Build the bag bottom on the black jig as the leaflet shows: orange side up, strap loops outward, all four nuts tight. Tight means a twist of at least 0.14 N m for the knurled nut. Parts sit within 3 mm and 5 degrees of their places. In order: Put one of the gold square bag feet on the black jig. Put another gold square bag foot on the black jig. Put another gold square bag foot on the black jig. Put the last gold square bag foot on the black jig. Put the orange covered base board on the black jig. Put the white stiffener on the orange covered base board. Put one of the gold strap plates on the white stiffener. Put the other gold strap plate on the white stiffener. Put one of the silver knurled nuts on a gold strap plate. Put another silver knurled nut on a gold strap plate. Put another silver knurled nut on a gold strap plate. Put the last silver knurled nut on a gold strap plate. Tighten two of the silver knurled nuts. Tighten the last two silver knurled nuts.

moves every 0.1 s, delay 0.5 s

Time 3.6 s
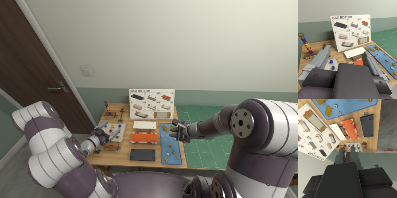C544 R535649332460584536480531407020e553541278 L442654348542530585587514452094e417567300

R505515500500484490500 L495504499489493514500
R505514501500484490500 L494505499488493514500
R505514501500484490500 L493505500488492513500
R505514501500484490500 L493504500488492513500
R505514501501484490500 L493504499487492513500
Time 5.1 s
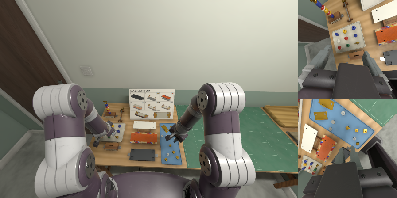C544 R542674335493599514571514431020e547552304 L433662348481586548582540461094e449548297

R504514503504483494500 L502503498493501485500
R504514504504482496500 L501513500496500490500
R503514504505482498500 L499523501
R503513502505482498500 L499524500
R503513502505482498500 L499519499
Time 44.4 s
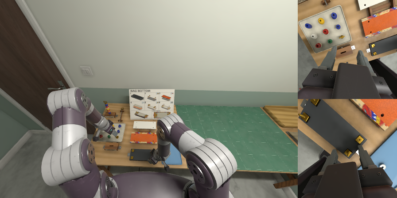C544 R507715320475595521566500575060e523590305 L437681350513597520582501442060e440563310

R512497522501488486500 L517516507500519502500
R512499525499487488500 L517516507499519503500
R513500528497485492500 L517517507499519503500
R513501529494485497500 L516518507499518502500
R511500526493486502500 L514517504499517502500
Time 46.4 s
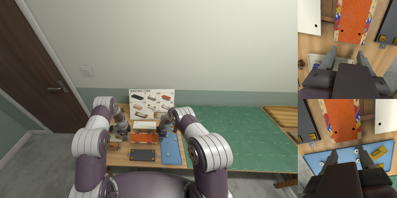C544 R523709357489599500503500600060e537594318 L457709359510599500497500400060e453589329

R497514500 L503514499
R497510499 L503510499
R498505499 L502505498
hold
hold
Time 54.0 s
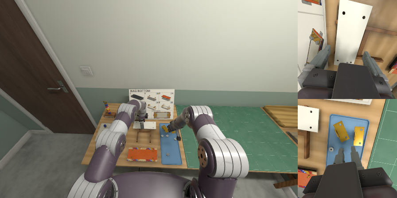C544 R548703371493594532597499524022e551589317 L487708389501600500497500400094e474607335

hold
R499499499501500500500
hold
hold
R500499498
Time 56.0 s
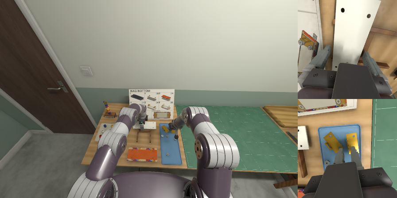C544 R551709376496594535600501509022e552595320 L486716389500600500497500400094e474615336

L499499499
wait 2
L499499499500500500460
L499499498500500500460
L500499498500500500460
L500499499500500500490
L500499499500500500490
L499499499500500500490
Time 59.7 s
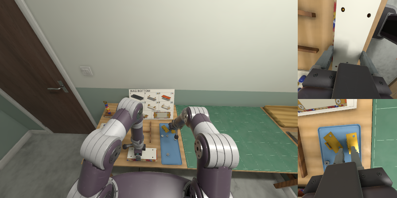C544 R551709376496594535600501509022e552595320 L484711325500600500497500400077e482584320

L500505499
L500505499
L500505499
L499505499
L499505499
L499504499
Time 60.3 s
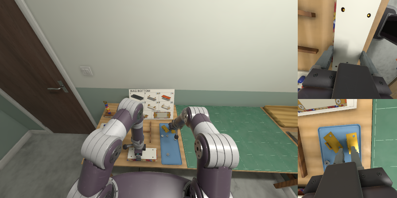C544 R551709376496594535600501509022e552595320 L484712326500600500498500400077e483586320

L500502499501500500500
hold
hold
hold
L500499499
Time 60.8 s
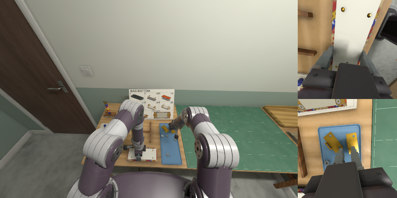C544 R551709376496594535600501509022e552595320 L484715325500600500498500400077e483588321

hold
hold
hold
R500505501 L499499500500500500517
R501511503500500499500
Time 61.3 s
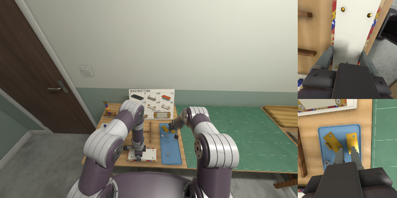C544 R551709376496594535600501509022e552595320 L484715325500600500498500400077e483588321

R501515505500501499500
R500516506 L500499499
R500514505 L500492499
R500510503 L500483499
L500470499
R499500499 L500459498
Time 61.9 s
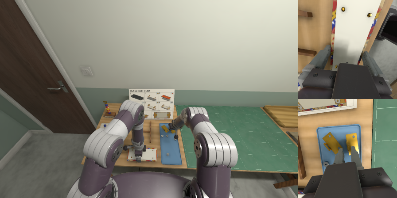C544 R551712377497594535600500509022e552599323 L484715326500600500498500400094e483588322

L499451499
L499447500
L498445500
L496448500499499500500
L490459503500495499500
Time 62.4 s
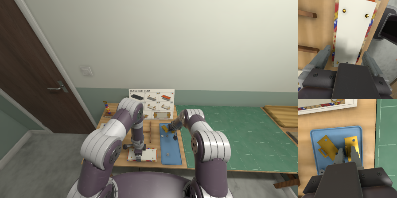C544 R551718379497594535600500508022e552603324 L484706325500600501498501400094e481577317

L483472507500490498500
L478484509501486498500
L475492511502483497500
L473497512502482497500
L471499512502481497500
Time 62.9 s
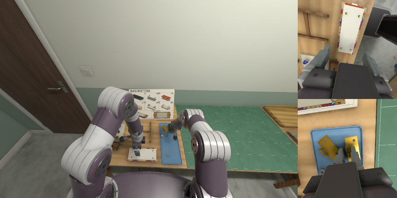C544 R551718380497594535600500508022e552603324 L483680326501600501499501400094e473555303

L471500512502481497500
L471500512502482497500
L471500512503482497500
L470500512503482497500
L470499512502482497500
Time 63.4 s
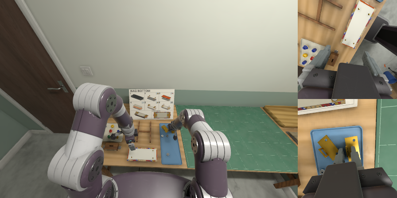C544 R551718379497594535600500508022e552603324 L471673332506600504526503404094e462552302

L470499512502481497500
L471500512503481497500
L471500512503482497500
L469500513502482497500
L468500513502482497500
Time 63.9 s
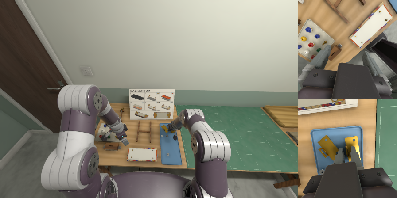C544 R551718379497594535600500508022e552603324 L456673338510599511556503418094e451554302

L471502513502483498500
L476504510502484498500
L484505506502488498500
L492506502501493499500
L497504500
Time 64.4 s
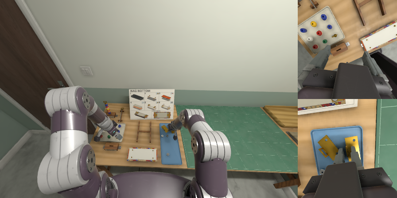C544 R551718380497594535600500508022e552603324 L440674345512598518581501441094e442556303

hold
hold
hold
hold
hold
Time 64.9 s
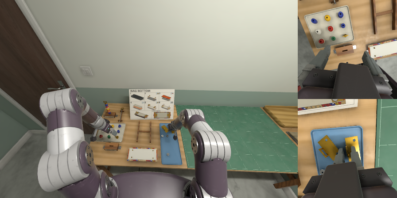C544 R551718379497594535600500508022e552603324 L431676349511597523591499459094e437560305

L501499499
hold
L501499499
hold
hold
R500500499500500500478
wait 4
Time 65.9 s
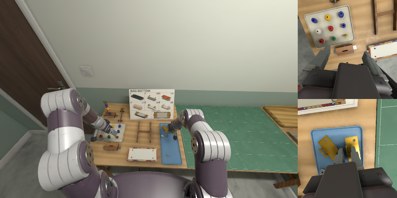C544 R551718379497594535600500508022e552603324 L431676349511597523591500459094e437560305

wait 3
R501497499
R501491499
R500481498
R496469495
R490461492499500499500
R476468484496501498500
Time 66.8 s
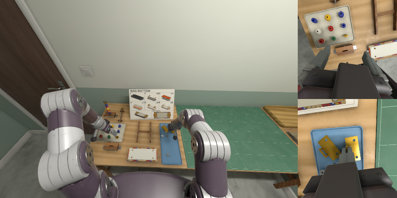C544 R551718379497594535600500508003e552603324 L431676349511597523591500459094e437560304

R463481475494501498500
R455493469494502498500 L500500500
R453498468494502498500
R453501467495501498500
R454501468495501498500
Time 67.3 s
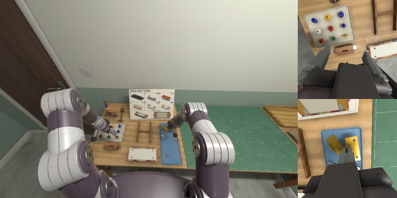C544 R546704377499594534600499508003e548587325 L431676349511597523591500459094e437560305

R454500469496501499500
R454500469497502499500
R454500470
R454500470500501500500
R454499470502501501500
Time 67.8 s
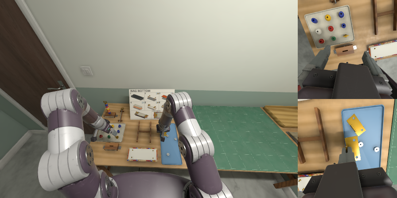C544 R523702361503597525600495505003e528580325 L431677349511597523591500459094e438560304

R453499470503502502500
R453499471503502502500
R454499472504502502500
R454499473505501502500
R454500473505501503500
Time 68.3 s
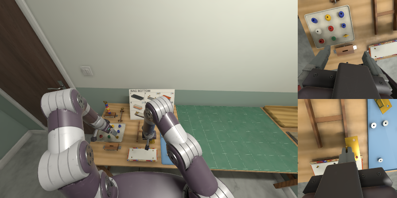C544 R498702345505597523600494502003e508580315 L431677349511597523591500459094e438560305

R459504476505501503500
R468509481505501502500
R480514488
R490515494501500502500
R498509498
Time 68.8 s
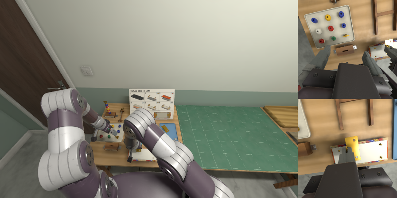C544 R474702331503595531600497498003e491582299 L431677350511597523591500459094e438560305

hold
R501499499
hold
hold
hold
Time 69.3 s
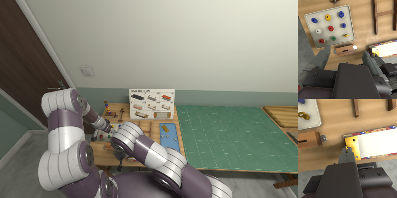C544 R464709325501594535600500497003e484589293 L432677350511597523591500459094e438560305

hold
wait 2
R502499498501500500500
hold
R502501498501501501500
R501503498
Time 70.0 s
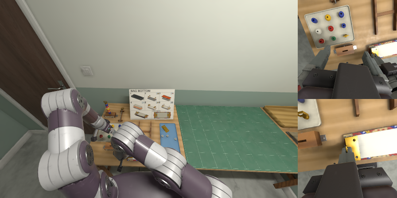C544 R464709325501594535600500497003e484589293 L432677350511597523591499459094e438560305

R501504498
R501505499
R501505499
R501499499
hold
hold
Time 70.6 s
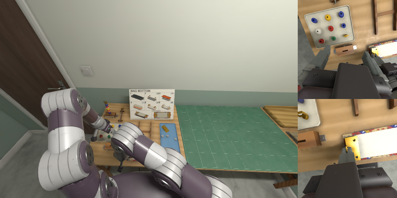C544 R464710325500593536600501497003e483590293 L432677350511597523591500459094e438560305

hold
hold
hold
R501496499
R501493499
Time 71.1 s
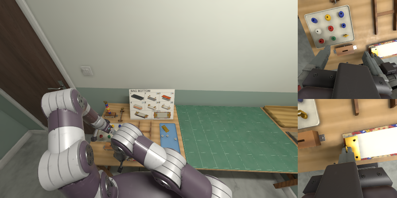C544 R464710325500593536600501497003e483590293 L432677350511597523591499459094e438560305

R501494499
R501497499
hold
hold
hold
R501500499
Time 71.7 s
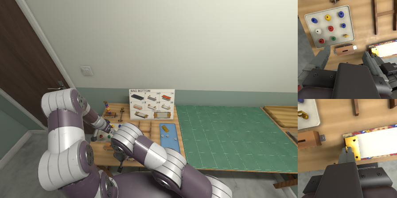C544 R464709325500593536600501497003e484589293 L432677350511597523591499459094e438560305

R501501499
R501502499
R501503499500500501500
R501504499
R501505500
R501499499
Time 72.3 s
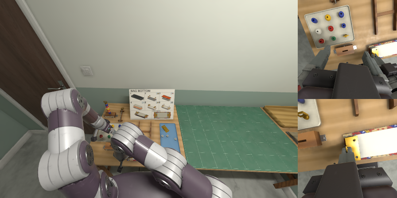C544 R464709325500593536600501497003e484589293 L432677350511597523591499459094e438560305

hold
hold
hold
hold
hold
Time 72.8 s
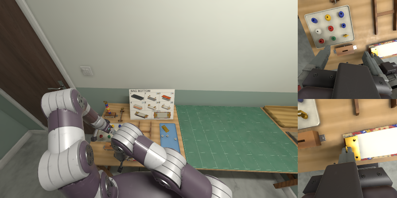C544 R464710325500593536600501497003e483590294 L432677350511597523591500459094e438560305

R501496499
R501493499
R501494499
hold
hold
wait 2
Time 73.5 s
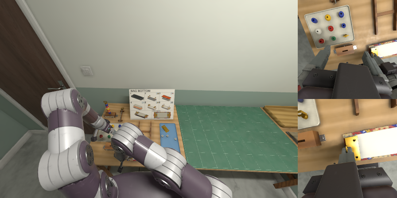C544 R464710325500593536600502497003e484589293 L432677350511597523591499459094e438560305

R501500500
R501502500
R501504499
R501504498
R501504499
R501505499
hold
